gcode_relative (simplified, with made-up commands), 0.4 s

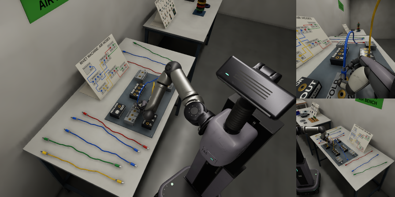R 143 -561 65, 34 -71 -62, -92 -40 -4, 3, tips 17 28 91, 15 48 92, 5 38 53, -9 36 47. Base. Camera 606 153 1118, -40 -51 -76, -81 58 4

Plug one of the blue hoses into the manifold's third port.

G91 G1 X0.0 Y0.0 Z0.0 A0.0 B0.0 C0.0 S0.0
